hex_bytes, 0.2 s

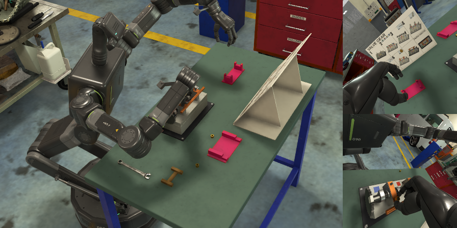R -38 1129 1337, 0 100 0, -16 0 99, 4, tips 15 33 124, 15 61 125, 7 44 74, -10 40 66, -22 39 59. L 165 1057 1663, 0 100 0, -82 0 58, 46, tips 14 -16 125, 24 -76 125, 6 -77 125, -10 -40 66, -21 -39 59. Camera 2119, -5 67 74, 100 7 0

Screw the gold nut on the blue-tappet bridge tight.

7FE7F97FF7FE7FE9A3FFF80C8347F58117D17F48008008008008008007F97FC7F280080080080080080084F800800800800800800800800800800800800800800800
